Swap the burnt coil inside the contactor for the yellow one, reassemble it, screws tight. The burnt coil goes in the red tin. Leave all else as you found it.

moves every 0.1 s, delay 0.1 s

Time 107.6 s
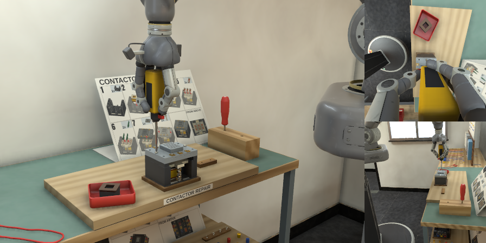C514 R486554503498600504438495578035t500480674i530510674m500538678r470509674e558423470

R500506501
hold
R501506500
R500506500
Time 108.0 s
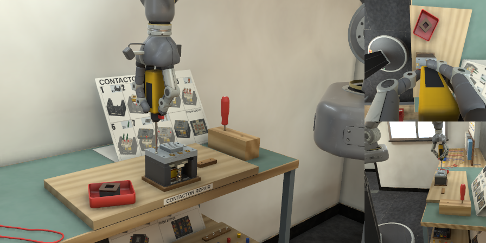C514 R486554503498600504438496578035t500480674i530510674m500538678r470510674e558423470

hold
hold
hold
hold
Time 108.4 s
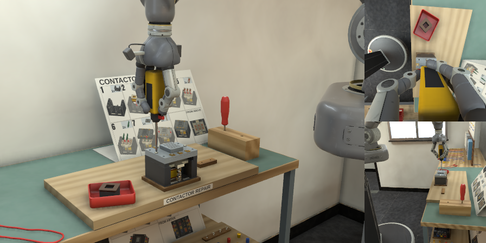C514 R486554503498600504438495578035t500480674i530510674m500538678r470510674e558423470

hold
hold
R501507500i500496498r500495498
hold
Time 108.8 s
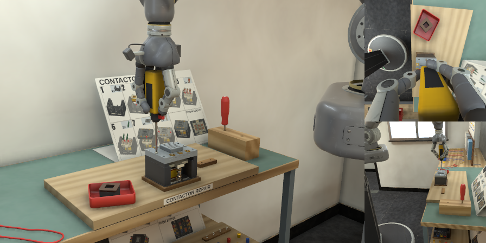C514 R486554503498600504437496577035t500480674i530509674m500538678r470510674e557423470

hold
R500506500
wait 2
R500505500500500500500
R500503500500498500500
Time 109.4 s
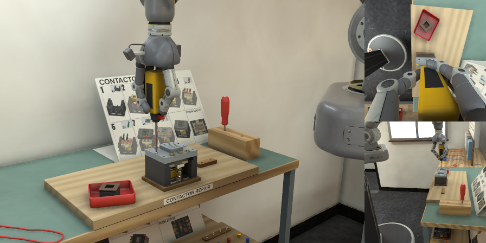C514 R486555503498600504437496577035t500480674i530510674m500538678r470510674e557423470

R500502500500498501500
R500501500500497501500
R500500500500497500500
R500499501500497500500
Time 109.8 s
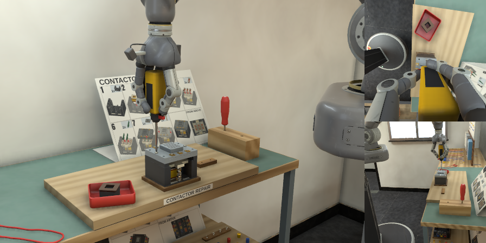C514 R486554503497600504433496574035t500480674i530510674m500538678r470509674e558423470

R500497500
R500494500
R500491500
R501489501
